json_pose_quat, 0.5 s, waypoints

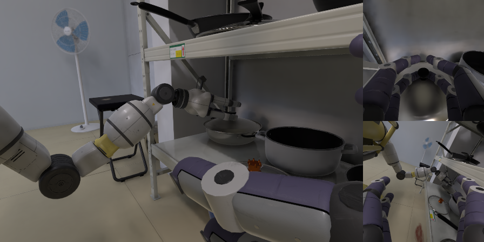R 488 -364 296, 22 97 -7, 91 -18 37, 202, tips 29 -117 235, 29 116 235, -29 116 235, -29 -116 235. L 1094 155 143, 88 -38 -27, -40 -92 -1, 16, tips 29 21 234, 29 -21 235, -29 -22 235, -29 22 235. Camera 285 -424 352, 63 73 -26, 75 -66 -3
{"right": {"position": [0.488, -0.364, 0.296], "rotation": [0.318, -0.476, -0.555, -0.603], "gripper": 0.202, "thumb": [0.029, -0.117, 0.235], "index": [0.029, 0.116, 0.235], "middle": [-0.029, 0.116, 0.235], "ring": [-0.029, -0.116, 0.235]}, "left": {"position": [1.094, 0.155, 0.143], "rotation": [0.121, 0.781, -0.164, 0.591], "gripper": 0.016, "thumb": [0.029, 0.021, 0.234], "index": [0.029, -0.021, 0.235], "middle": [-0.029, -0.022, 0.235], "ring": [-0.029, 0.022, 0.235]}}

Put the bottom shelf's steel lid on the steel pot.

{"left": {"position": [1.094, 0.155, 0.147], "rotation": [0.125, 0.780, -0.168, 0.589], "gripper": 0.046, "thumb": [0.029, 0.036, 0.234], "index": [0.029, -0.036, 0.235], "middle": [-0.029, -0.028, 0.230], "ring": [-0.029, 0.027, 0.230]}}
